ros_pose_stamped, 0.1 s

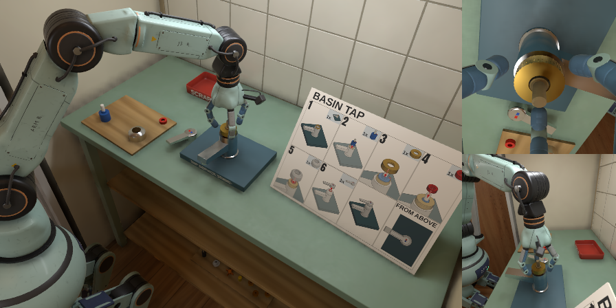R 480 -244 126, 0 -1 -100, -97 23 0, 63, tips 0 -40 147, 34 19 146, -34 20 147. Base. Camera -186 -751 823, 58 43 -69, 60 -80 0
pose: {position: {x: 0.4803, y: -0.2437, z: 0.1264}, orientation: {x: 0.620, y: -0.785, z: 0.002, w: 0.002}}
gripper: {position: 0.0630}
thumb: {thumb_x: 0.0000, thumb_y: -0.0396, thumb_z: 0.1467}
index: {index_x: 0.0344, index_y: 0.0194, index_z: 0.1464}
middle: {middle_x: -0.0341, middle_y: 0.0196, middle_z: 0.1467}
base: {forward: 0.0000, left: 0.0000, turn_left: 0.000}

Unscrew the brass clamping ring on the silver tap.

pose: {position: {x: 0.4803, y: -0.2437, z: 0.1234}, orientation: {x: 0.620, y: -0.785, z: 0.003, w: 0.002}}
gripper: {position: 0.0536}
thumb: {thumb_x: 0.0000, thumb_y: -0.0346, thumb_z: 0.1467}
index: {index_x: 0.0304, index_y: 0.0174, index_z: 0.1464}
middle: {middle_x: -0.0301, middle_y: 0.0167, middle_z: 0.1467}
